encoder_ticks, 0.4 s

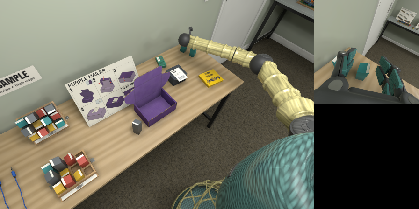R joints 63 55 112 68 17 88 96, 875 -769 170, 15 -85 -51, -98 -17 1, 66. Torso joints 741. Base. Camera 303 332 1053, 35 -44 -83, -74 -67 4
2762,2674,3322,2824,2239,3045,3137,66,741,0,0,2048

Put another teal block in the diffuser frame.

2759,2662,3317,2786,2238,3032,3149,66,741,0,0,2048
